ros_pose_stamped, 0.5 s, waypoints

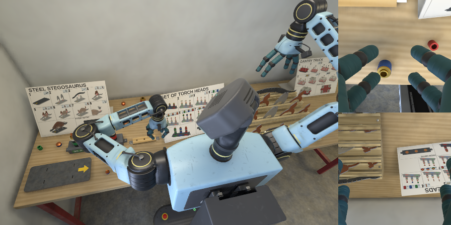R 328 -342 532, 0 0 -100, 0 100 0, 112, tips 19 -66 131, 19 66 131, -19 66 131, -19 -66 131. L 362 140 159, 0 1 -100, 0 -100 -1, 35, tips 19 25 131, 19 -26 131, -19 -26 131, -19 25 131. Base. Camera -176 232 922, 65 -18 -74, -21 -98 5
right_pose: {position: {x: 0.3279, y: -0.3422, z: 0.5319}, orientation: {x: 0.000, y: -1.000, z: 0.000, w: 0.001}}
right_gripper: {position: 0.1117}
right_thumb: {thumb_x: 0.0186, thumb_y: -0.0658, thumb_z: 0.1312}
right_index: {index_x: 0.0186, index_y: 0.0657, index_z: 0.1312}
right_middle: {middle_x: -0.0186, middle_y: 0.0657, middle_z: 0.1312}
right_ring: {ring_x: -0.0186, ring_y: -0.0657, ring_z: 0.1312}
left_pose: {position: {x: 0.3617, y: 0.1402, z: 0.1593}, orientation: {x: -1.000, y: -0.002, z: -0.001, w: 0.005}}
left_gripper: {position: 0.0348}
left_thumb: {thumb_x: 0.0186, thumb_y: 0.0254, thumb_z: 0.1314}
left_index: {index_x: 0.0186, index_y: -0.0256, index_z: 0.1311}
left_middle: {middle_x: -0.0186, middle_y: -0.0256, middle_z: 0.1309}
left_ring: {ring_x: -0.0186, ring_y: 0.0251, ring_z: 0.1312}
base: {forward: 0.0000, left: 0.0000, turn_left: 0.000}

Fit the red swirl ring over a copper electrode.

right_pose: {position: {x: 0.3279, y: -0.3422, z: 0.5319}, orientation: {x: 0.001, y: -1.000, z: -0.001, w: 0.000}}
left_pose: {position: {x: 0.3315, y: 0.0485, z: 0.0893}, orientation: {x: -1.000, y: 0.006, z: 0.001, w: 0.003}}
left_gripper: {position: 0.0347}
left_thumb: {thumb_x: 0.0186, thumb_y: 0.0255, thumb_z: 0.1313}
left_index: {index_x: 0.0186, index_y: -0.0257, index_z: 0.1310}
left_middle: {middle_x: -0.0186, middle_y: -0.0253, middle_z: 0.1316}
left_ring: {ring_x: -0.0186, ring_y: 0.0252, ring_z: 0.1312}
base: {forward: -0.0006, left: -0.0003, turn_left: 0.000}
